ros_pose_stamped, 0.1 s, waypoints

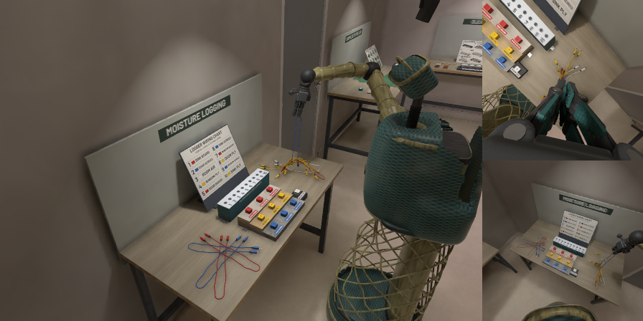R 631 -282 432, 20 7 -98, 32 -95 0, 2. Base. Camera 210 1427 1166, 36 -77 -52, -92 -40 -5
pose: {position: {x: 0.6310, y: -0.2822, z: 0.4320}, orientation: {x: -0.981, y: -0.161, z: -0.108, w: 0.020}}
gripper: {position: 0.0023}
base: {forward: 0.0000, left: 0.0000, turn_left: 0.000}

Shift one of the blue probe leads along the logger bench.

pose: {position: {x: 0.6311, y: -0.2816, z: 0.4595}, orientation: {x: -0.981, y: -0.161, z: -0.106, w: 0.019}}
gripper: {position: 0.0014}
base: {forward: 0.0000, left: 0.0000, turn_left: 0.001}
